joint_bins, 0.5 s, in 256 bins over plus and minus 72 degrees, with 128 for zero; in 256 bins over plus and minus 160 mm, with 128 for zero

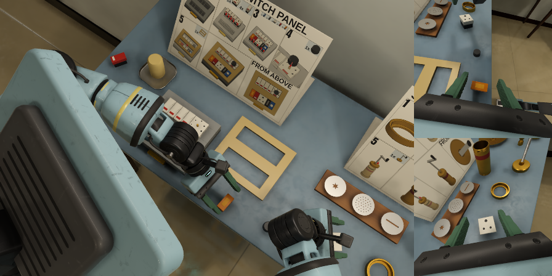R joints 90 66 -79 117 -149 97 107, 505 -449 96, 39 -59 -71, -83 -55 0, 66. L joints 108 9 -102 92 -83 33 -22, 430 -168 85, -9 -71 -70, -99 12 0, 65. Torso joints 406. Base. Camera 247 -248 1082, 27 20 -94, 58 -82 -1

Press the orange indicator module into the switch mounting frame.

128 128 128 128 128 128 128 153 120 127 126 122 126 125 122 150 128 128 128 128
